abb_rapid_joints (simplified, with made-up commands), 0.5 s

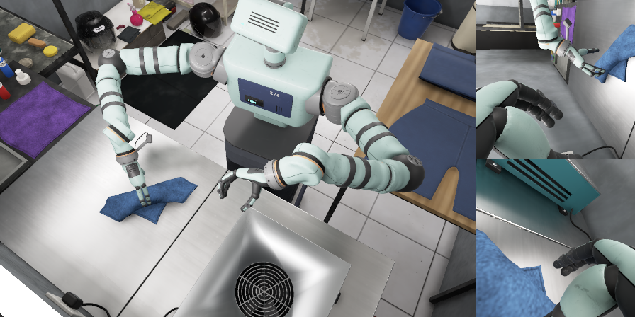R joints 67 81 -57 111 105 -52 14, 519 -231 72, 7 6 -100, 71 70 10, 78, tips 12 -6 104, 18 84 106, 3 84 105. L joints 94 68 -48 102 127 -65 -35, 526 92 308, 63 -21 -75, 19 98 -11, 43, tips 13 -11 104, 17 -67 105, 3 -67 105. Torso joints 229. Base. Camera 838 258 1051, -48 -24 -85, -43 90 -1
T_ROB_R: MoveAbsJ [67.3,81.2,-57.2,110.7,104.6,-51.8,14.1], v10, fine, tool0;
T_ROB_R: g_MoveTo 78.0;
T_ROB_R: Set_thumb [12.4,-6.3,104.5];
T_ROB_R: Set_index [17.6,84.3,105.6];
T_ROB_R: Set_middle [3.4,84.3,105.4];
T_ROB_L: MoveAbsJ [93.6,68.3,-48.3,102.4,127.1,-65.1,-35.4], v10, fine, tool0;
T_ROB_L: g_MoveTo 43.5;
T_ROB_L: Set_thumb [12.5,-11.1,104.0];
T_ROB_L: Set_index [17.5,-67.1,105.4];
T_ROB_L: Set_middle [3.0,-67.1,105.0];
Set_torso [228.7];
Set_base [0.0,0.0,0.0];

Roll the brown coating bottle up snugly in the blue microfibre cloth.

T_ROB_R: MoveAbsJ [66.7,82.3,-57.0,111.4,105.5,-51.7,13.5], v10, fine, tool0;
T_ROB_R: g_MoveTo 78.1;
T_ROB_R: Set_thumb [12.4,-6.5,104.9];
T_ROB_R: Set_index [17.5,84.3,105.6];
T_ROB_R: Set_middle [3.5,84.6,105.4];
T_ROB_L: MoveAbsJ [93.7,68.4,-48.3,102.5,127.1,-65.1,-35.3], v10, fine, tool0;
T_ROB_L: g_MoveTo 43.3;
T_ROB_L: Set_thumb [12.6,-10.8,104.2];
T_ROB_L: Set_index [17.0,-67.6,105.3];
T_ROB_L: Set_middle [3.0,-67.3,105.0];
Set_base [0.1,-0.1,0.0];
